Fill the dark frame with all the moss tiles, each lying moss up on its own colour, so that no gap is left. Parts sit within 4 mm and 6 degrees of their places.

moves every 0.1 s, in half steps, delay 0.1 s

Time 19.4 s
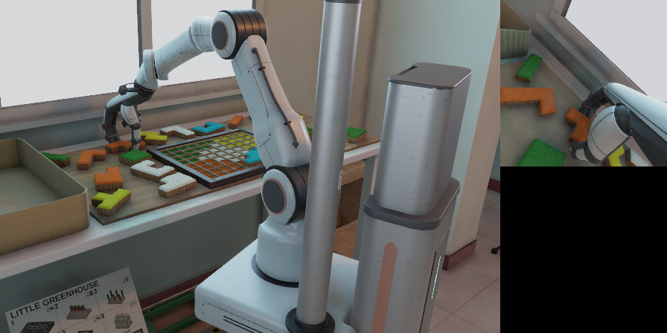C522 R408633623501600500420501560066t521521677i534608679m509607679r486557594l470555585e496535529

R502492499t501513499i499495499m500494498r500501497l500501497
R502476499t501522497i499492498m500490497r500500496l501500496
R502448499t501522496i499491498m500490497r500500496l501501496
R502428499t501522496i499489498m500489497r500500496l501501496
R500438500r500500496l501501496
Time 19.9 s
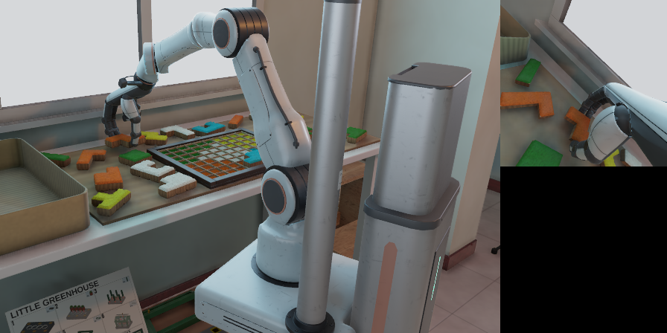C522 R408626623501600500420501560063t521523676i534607678m509607678r486557589l470556581e497534528

R499462498r500501496
R501484497r500501496l500501497
R502492499t502521497r500501496l500501497
hold
Rr499501497l500501497
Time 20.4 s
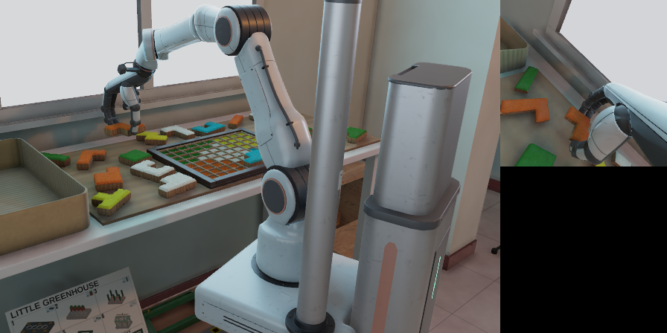C522 R408619623501600500420501560063t521523676i534607678m509607678r486558583l470558575e498533526

R503496497
R515486494
R532478489500502500500r500502498l500501499
R555482481500504500500
R572492474500506500500
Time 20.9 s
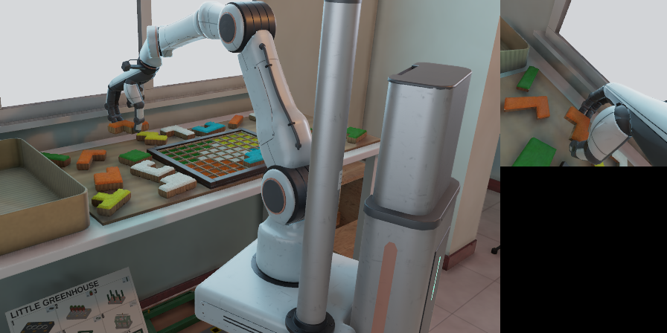C522 R413616621501600500420501561063t522523676i534607678m509607678r486559580l469560573e500531524

R587498470500506500500
R599500468499506498500
R606498465499508498500
R606498465497508499500
R606498465497506499500
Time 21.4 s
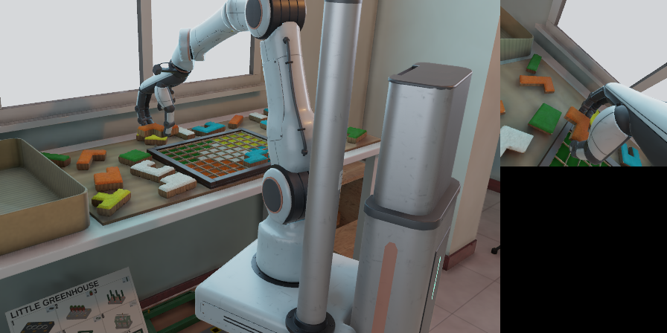C522 R438616613500600501425499566063t522523676i534607678m509607678r486560579l469560572e513522511

R605498466499506496500
R604498464499506496500
R605500466497506497500
R605500466497508499500
R603500466499508498500
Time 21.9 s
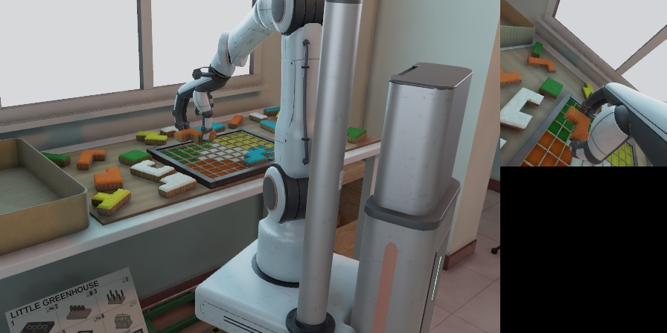C522 R467616604500600501429499570063t522523676i534607678m509607678r486560579l469560572e525517494

R593510468499506496500
R578522474497504497500
R557524482497504497500
R539520489
R519516495
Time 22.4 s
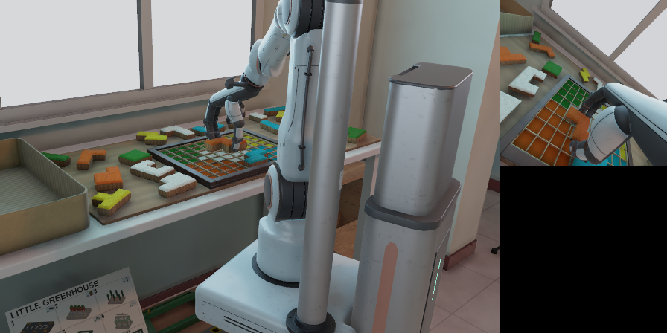C522 R488620597500600500433499574063t522523676i534607678m509607678r486560579l469560572e528517482

R507514497
R502510499
R500508500
hold
hold
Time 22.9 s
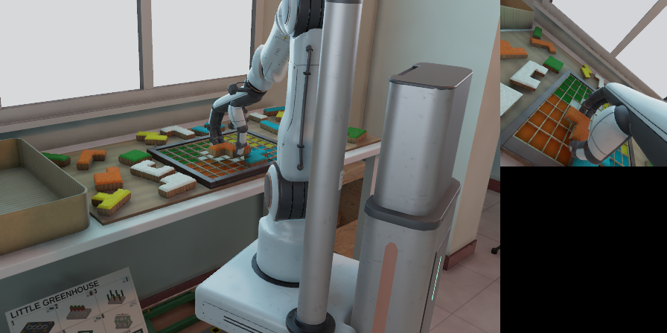C522 R489623597501600500433501574063t522523676i534607678m509607678r486560579l469560572e528517483

hold
hold
hold
R498500501
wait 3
R500508500
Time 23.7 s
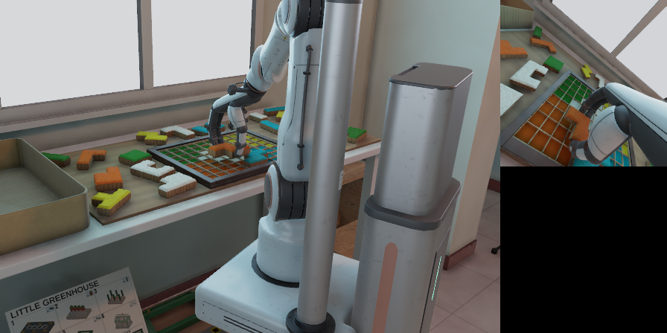C522 R489624597501600500433501574063t522523676i534607678m509607678r486560579l469560572e528517483

R498518501500498500500
R502524499
R507524497
R507522497
R502516499t500516498i499492499m499492498r500501500
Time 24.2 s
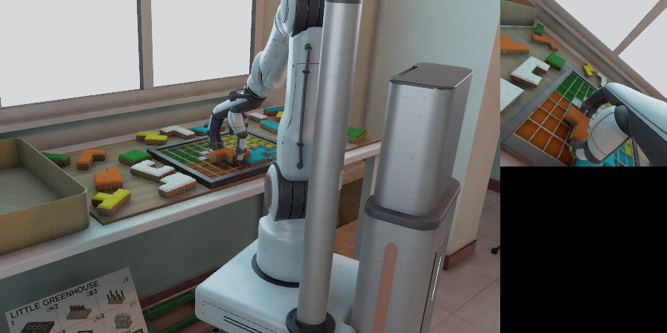C522 R490628597501600500432501574063t522523676i534607678m509607678r486560579l469560572e528517485

R500510500t500505500i500497500m500497500
R499506498t500499500i500501500m500501500r500499500
Rt500499500i500501500r500499500
Rt500499500i500502500m500502500
Rt500499500i500503500m500502500
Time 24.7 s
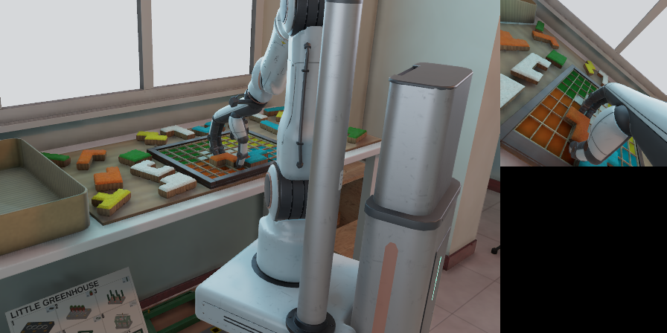C522 R490631597501600500432501574067t521520677i534608678m509608678r486560580l469560572e528517487

Rt500495500i500507500m500507500r500500502l500499502
Rt500496500i500508500r500497504l500500504
Rt500498500i500507500r500498508l500498505
R500494500t500501500i500504500l501497508
R500482500r500500504
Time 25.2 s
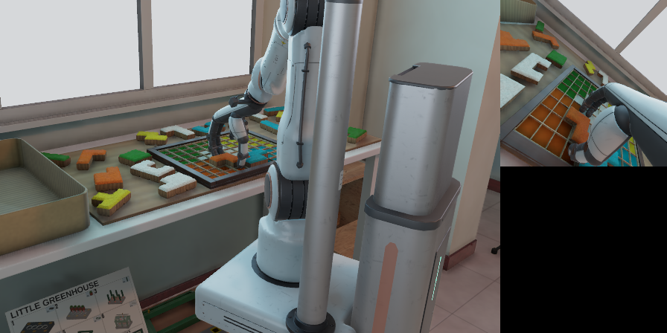C522 R490631597501600500432501574078t521516677i534616678m509615678r486557584l469559576e528517487

R496468500i500499500r500500503l501499503
R489458498500502500500i500498500r500500503l501500502
R473456498500506500500t500506500i500495500m500494500r499500505l501499503
R452460497500512500500t500511500i500490500m500489500
R434470496500516500500t500512500i500488500m500488500
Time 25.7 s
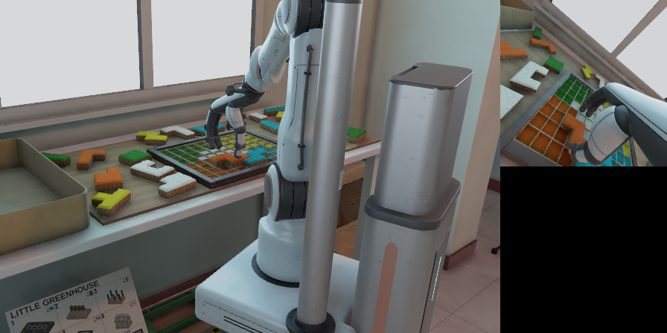C522 R487623596501600500434501575075t521518677i534615678m509614678r486557591l470556583e528517482

R423476496500518500500t500510500i500488500m500495500r500500501
R417482496500518500500t500503500i500495500m500495500
R414486495500518500500t500502500i500496500
R414490493501520502500i500499500m500498500
R412492494503522501500t500507499i499495499m500497499r500500498l500500498
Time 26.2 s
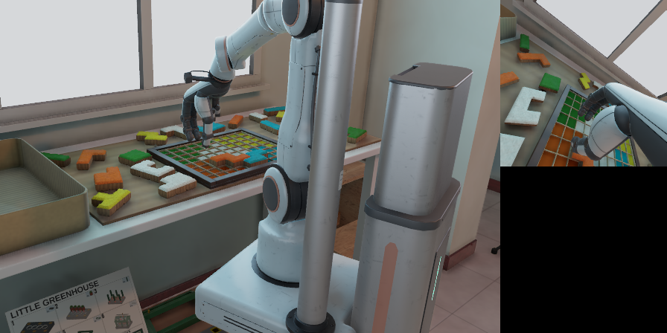C522 R466617595502600499447502585050t521531677i534602678m509601678r486557594l470555585e529517483

R410496494501522502500t500501500i500499500m500499500r500500501l500500499
R405500494501522502500t500504499i500497499m500497499r500500499
R401500494501522502500t500498500i500502500m500501500r500500501l500500501
R401500494501522502500
R399500494501524502500i500502501
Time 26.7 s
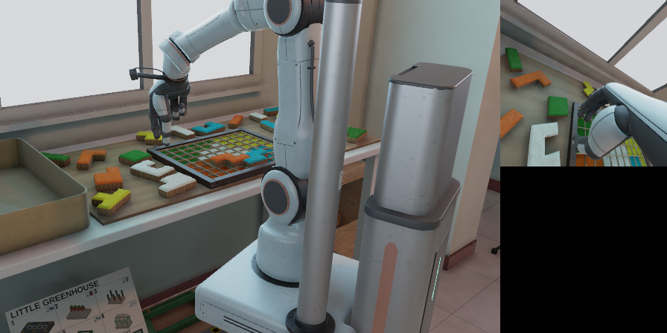C522 R441616594502600499466501594042t521535676i534598677m509599677r486557593l469555584e521517493

R399500494501524502500l501500500
R399498494501524502500
R399498494501522502500
R401500494501522502500
R400500492500522500500
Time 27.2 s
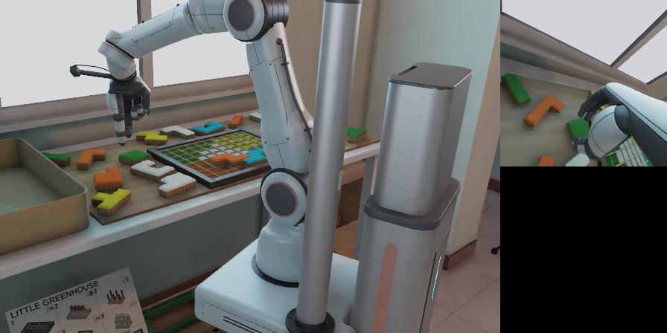C522 R412616592501600499489501599046t521533676i534600678m509600677r486557594l470555584e502522503

R400500492500522500500
R401506494501522502500
R403514495501522502500
R414522495501520502500
R423528496501518502500
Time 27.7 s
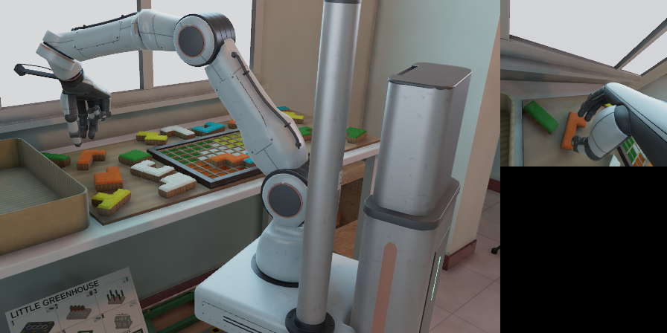C522 R385618590502600499511501599046t521533676i534600678m509600677r486557594l470555584e477538511

R441528497501512502500
R461524500501508502500
R481518501
R492514501499502503500
R498506501
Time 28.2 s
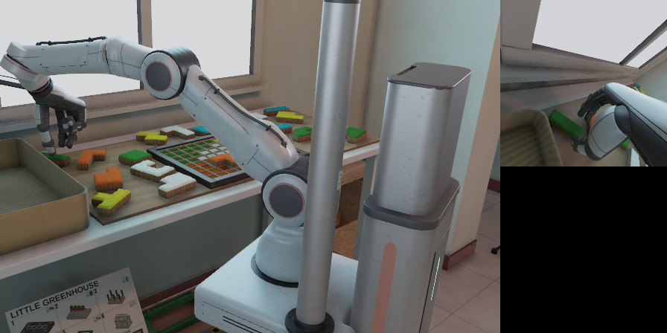C522 R370625589501600499523500597046t521533676i534600678m509600677r486557594l470555584e461554515

R503500501500500500500
hold
R502498499
hold
R504502500
R507508502501500502500i500499500
R509512501t500504501i500494500m500496501
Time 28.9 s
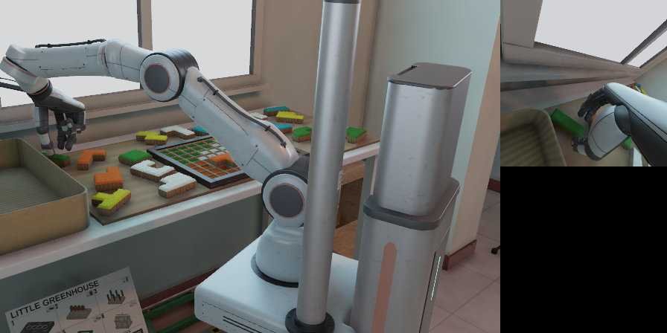C522 R370626589501600499523501597046t521533676i534600678m509600677r486557594l470555584e461555515

R506516500
R502520499t500505500i500494500m500495500
R502522499t500506500i500494500m500494500
R502516499t500506500i500494500m500494500
R502508499t500505500i500494500m500495500
